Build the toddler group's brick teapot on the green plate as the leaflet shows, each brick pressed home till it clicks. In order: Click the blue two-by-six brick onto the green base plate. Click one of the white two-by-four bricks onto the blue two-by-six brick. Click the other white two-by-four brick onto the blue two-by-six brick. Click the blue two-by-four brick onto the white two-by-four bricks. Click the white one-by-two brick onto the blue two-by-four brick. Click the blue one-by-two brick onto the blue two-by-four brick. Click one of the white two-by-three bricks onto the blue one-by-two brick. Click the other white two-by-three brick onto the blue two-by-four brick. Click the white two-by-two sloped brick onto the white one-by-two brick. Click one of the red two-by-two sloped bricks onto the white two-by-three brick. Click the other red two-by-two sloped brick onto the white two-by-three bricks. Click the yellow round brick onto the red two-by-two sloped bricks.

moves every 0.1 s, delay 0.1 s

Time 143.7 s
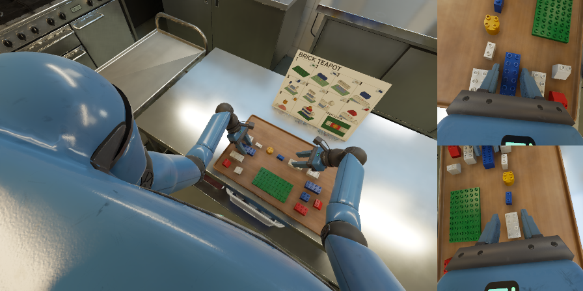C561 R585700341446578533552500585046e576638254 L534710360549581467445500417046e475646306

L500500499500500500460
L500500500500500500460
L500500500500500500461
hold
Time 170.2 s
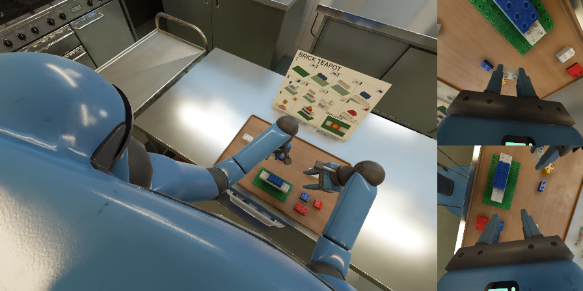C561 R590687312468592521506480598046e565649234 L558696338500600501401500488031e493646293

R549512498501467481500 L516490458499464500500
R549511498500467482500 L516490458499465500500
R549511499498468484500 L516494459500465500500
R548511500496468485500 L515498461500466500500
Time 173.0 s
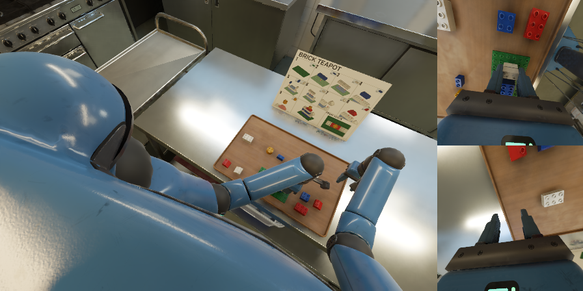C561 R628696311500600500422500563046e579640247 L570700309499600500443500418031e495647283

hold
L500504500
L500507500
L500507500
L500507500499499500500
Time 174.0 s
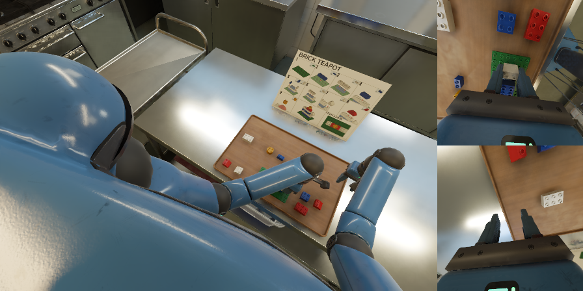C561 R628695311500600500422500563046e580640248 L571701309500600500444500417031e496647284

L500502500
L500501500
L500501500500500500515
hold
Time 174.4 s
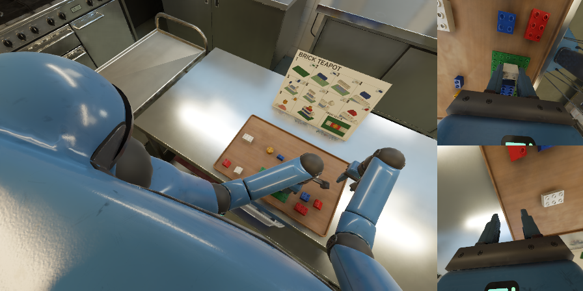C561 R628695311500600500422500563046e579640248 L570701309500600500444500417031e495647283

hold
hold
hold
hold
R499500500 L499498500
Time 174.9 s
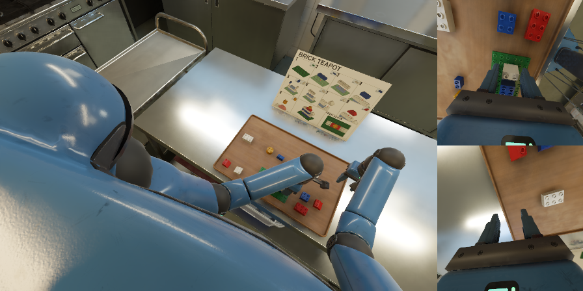C561 R628696310500600500422500563046e579640247 L570701309500600500444500417046e495647283

R494500504 L499492500
R487501508 L498485502500500499500
R477502515 L495478511499500497500
R468504522 L489475521497500495500
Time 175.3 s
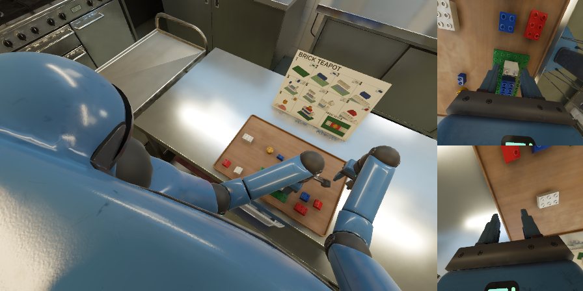C561 R622696314500600500422500563046e577640249 L569695311502600499444500417046e494647284

R461504526 L484483531495500493500
R458504529 L480494537493500491500
R457504529 L479501540493500490500
R457504529 L479505540494499490500
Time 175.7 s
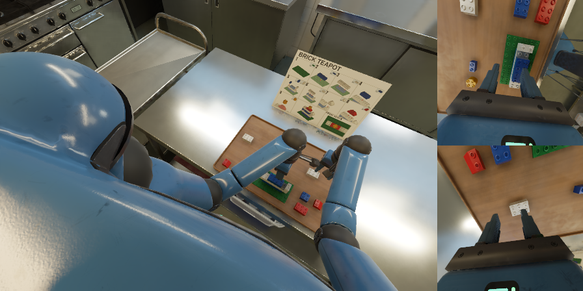C561 R605698326500600500422500563046e571639254 L562691326515598490444500417046e488649289

R457505528500500500500 L480508539494499491500
R457504529 L480508539494500491500
R458504528 L480507540494500490500
R460504527 L479507540494500490500
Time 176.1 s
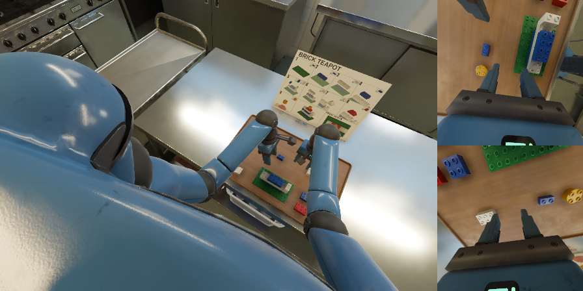C561 R586700339500600500422501563046e564635263 L553695343529594481444500417046e483648296

R465504523 L479507540494500491500
R472503519 L480506540494499491500
R481502513 L480506539494499491500
R489500508 L481506537495500491500
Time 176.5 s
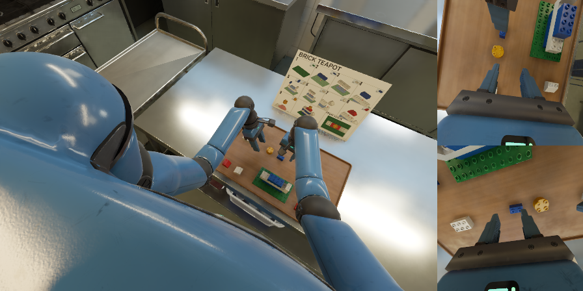C561 R574702348500600499422501563046e560630270 L544698361542586472445500417046e481644307

R494500503 L484505532495500492500
L486504526496500494500
L490502518498499496500
L494501511499499498500
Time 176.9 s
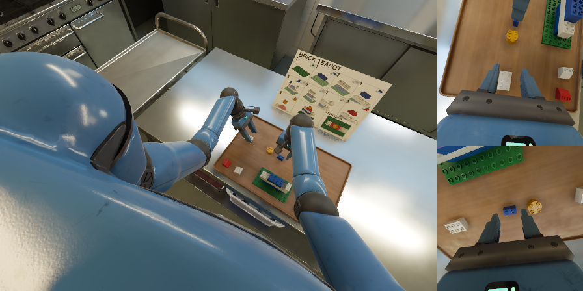C561 R572702348500600500422500563046e559629271 L538700373551579467445500417046e480639319

L497500505499500499500
hold
L500500500
hold
hold
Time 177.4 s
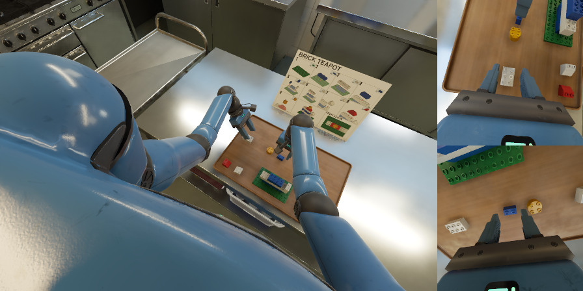C561 R572702349500600500422500563046e560629271 L537700374551579466445500417046e480637321

hold
R500499500
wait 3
R500512500
R501523500
R501523500
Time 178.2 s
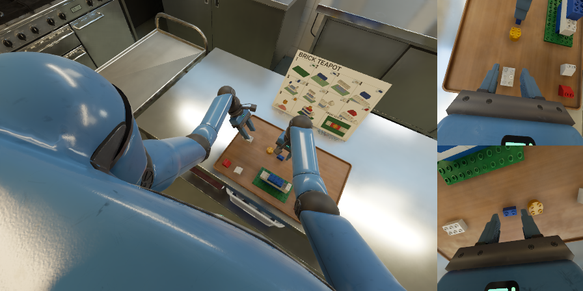C561 R572707349500600500422500563046e560628273 L537700374551579466445500417046e480637321

R500516500
R499510499
R500505500
hold
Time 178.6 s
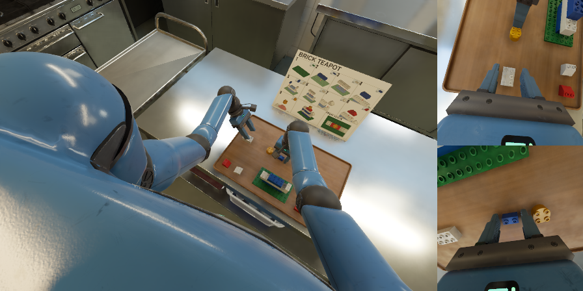C561 R572712349500600500422500563046e560625275 L537700374551579466445500417046e480637321

hold
hold
R500500500500501500460
R500500500500501500460
R499500500500500500460
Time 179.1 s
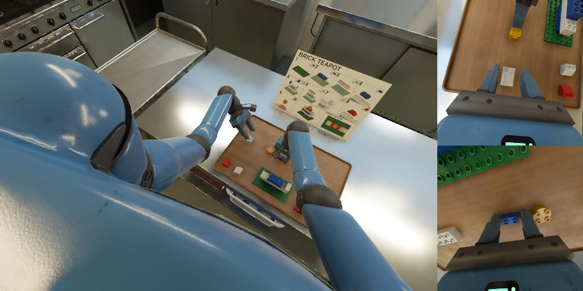C561 R573712349500600500423500564046e560625275 L537700374551579466445500417046e480637321

hold
R500499500
R500499500500500500466
hold
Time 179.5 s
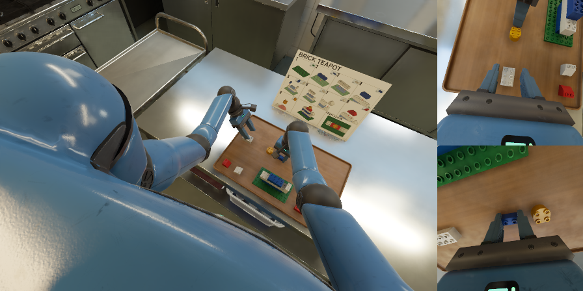C561 R572712349500600500423500563031e560625275 L537700374551579466445500417046e480637321

hold
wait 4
R500494499
R499487499500502500500
R495479495500509500500
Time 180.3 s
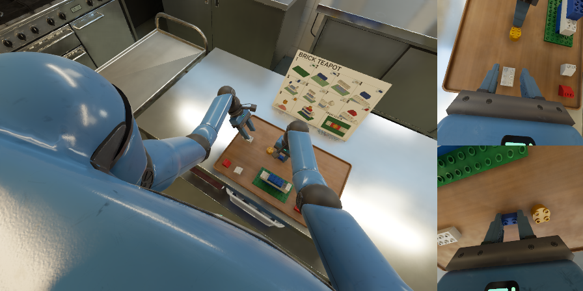C561 R572711349500600500423500564031e560627273 L537700374551579466445500417046e480637321

R490474489500517500500
R484475483500527500500
R479479479500535500500
R477483476499539500500
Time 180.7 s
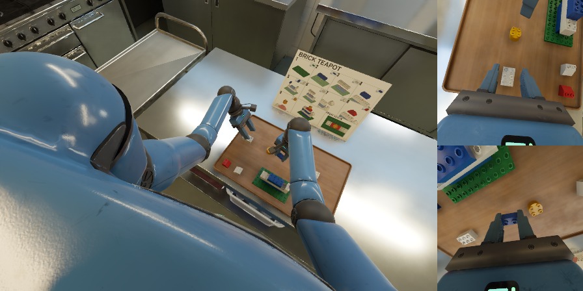C561 R567700344500600501447500585031e556637263 L537700374551579466445500417046e480637321

R477486476499540500500
R476488477500540501500
R476489476500541501500
R477493476499540500500
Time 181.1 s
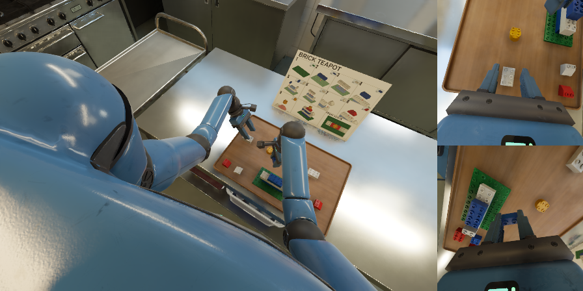C561 R557694333500600501504499600031e552643252 L537700374551579466445500417046e480637321

R479498478499537500500
R483506483499529501500
R488513489500520501500
R494514494500511500500
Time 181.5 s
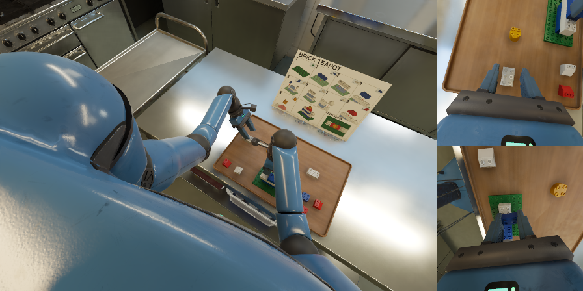C561 R549695325500600500551500586031e549647246 L537700374551579466445500417046e480637321

R498511497
R500505500
hold
hold
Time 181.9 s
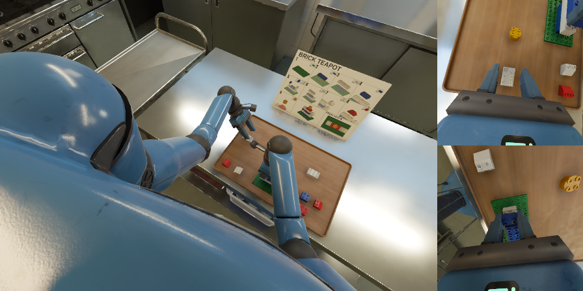C561 R548698324500600500557500582031e549647244 L537700374551579466445500417046e480637321

hold
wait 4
R500502500
R500505500
R500505500
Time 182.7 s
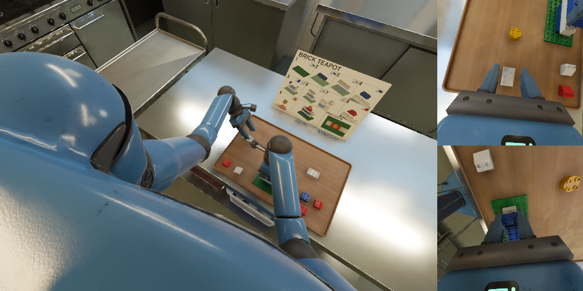C561 R548699324500600500556500583031e549647245 L537700374551579466445500417046e480637321

R500504500
hold
hold
R499501500
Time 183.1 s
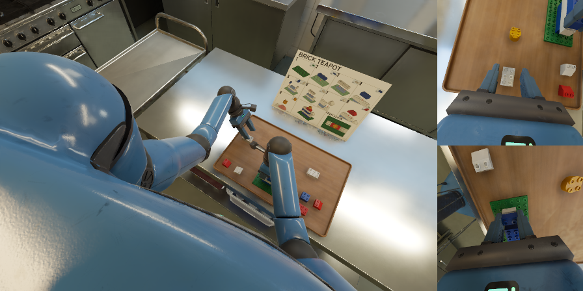C561 R548700324500600500556500583031e549647245 L537700374551579466445500417046e480637321

R498501500
R497501500
hold
hold
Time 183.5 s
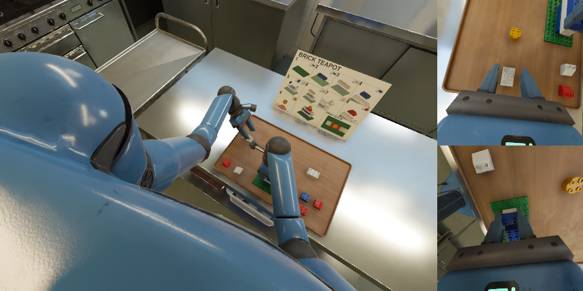C561 R547701324500600500556500583031e549647245 L537700374551579466445500417046e480637321

hold
R499504500
R500507500
R500507500
R500507500
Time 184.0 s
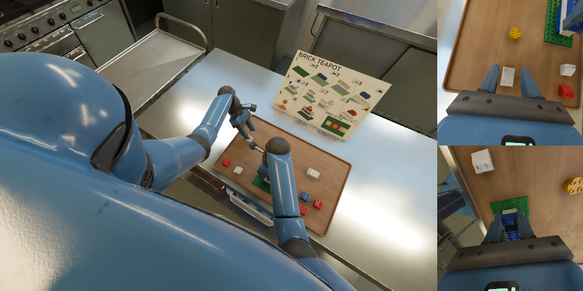C561 R547702325500600500556500583031e549647245 L537700375551579466445500417046e480637321

R500508500
hold
hold
R500505500 L501513502
R500502500 L501524502
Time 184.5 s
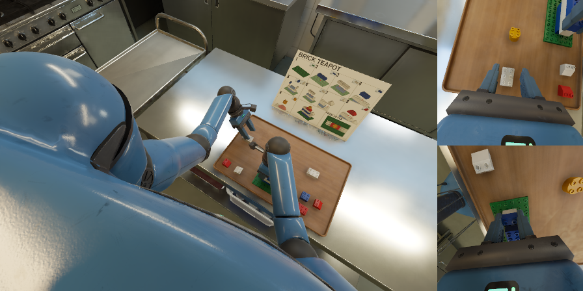C561 R547701325500600500556500583031e549647246 L537702375551579466445500416046e480637322

R500501500 L500523501
L499516500
L500510500
L500505500
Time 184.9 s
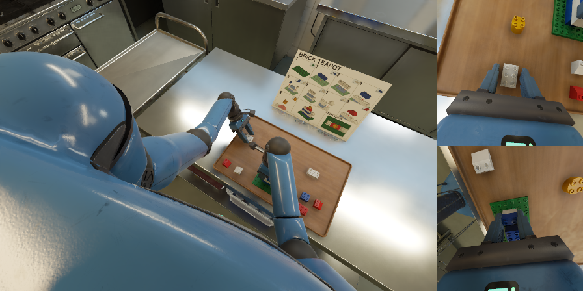C561 R547701324500600500556500583031e549647245 L537710374551579466445500417046e481634325

L500502500
hold
R500501500500500500515 L500500500501500500460
L500500500500500500460
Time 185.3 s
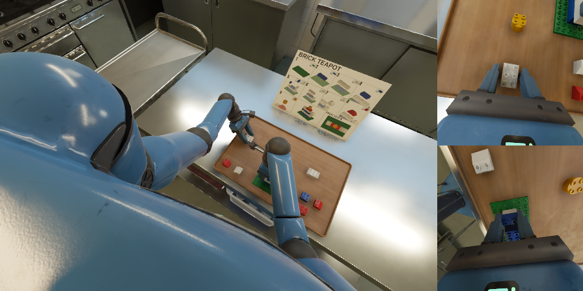C561 R547701324500600500556500583031e549647245 L537710374551579466445500417046e481634325

L500500500500500500460
L500500500
L500500500500500500462
hold
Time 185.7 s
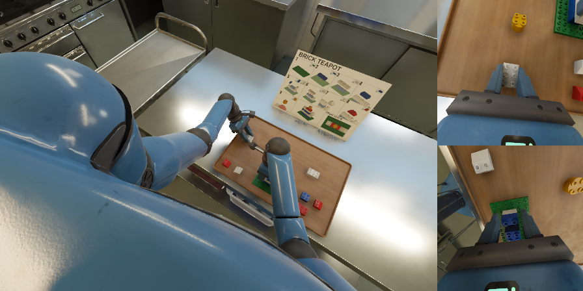C561 R547702324500600500556500583046e549647244 L537710374551579466445500417031e481634324

hold
hold
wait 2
R503493498 L500494499
R507485496 L501488496
